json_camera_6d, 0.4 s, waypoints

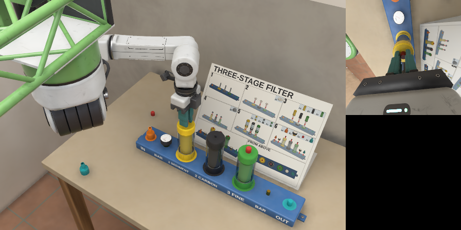R 42 17 1169, 3 73 68, 57 -57 59, 15. Base. Camera 1002, -3 -74 -68
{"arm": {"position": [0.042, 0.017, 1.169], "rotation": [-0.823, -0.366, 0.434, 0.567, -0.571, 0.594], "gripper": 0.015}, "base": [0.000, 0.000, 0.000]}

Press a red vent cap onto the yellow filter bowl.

{"arm": {"position": [0.042, 0.028, 1.178], "rotation": [-0.823, -0.368, 0.433, 0.568, -0.570, 0.594], "gripper": 0.007}, "base": [0.000, 0.000, 0.000]}
